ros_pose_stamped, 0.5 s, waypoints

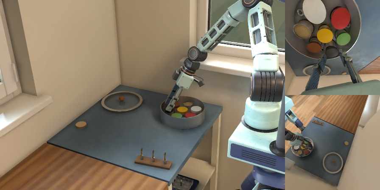R 504 -159 85, 39 23 -89, -51 86 0, 50. Base. Camera -254 1245 990, 48 -74 -47, -85 -52 -5
pose: {position: {x: 0.5040, y: -0.1593, z: 0.0849}, orientation: {x: -0.259, y: 0.937, z: 0.062, w: 0.227}}
gripper: {position: 0.0500}
base: {forward: 0.0000, left: 0.0000, turn_left: 0.000}

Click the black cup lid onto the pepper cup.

pose: {position: {x: 0.5064, y: -0.1609, z: 0.0747}, orientation: {x: -0.259, y: 0.937, z: 0.062, w: 0.227}}
gripper: {position: 0.0407}
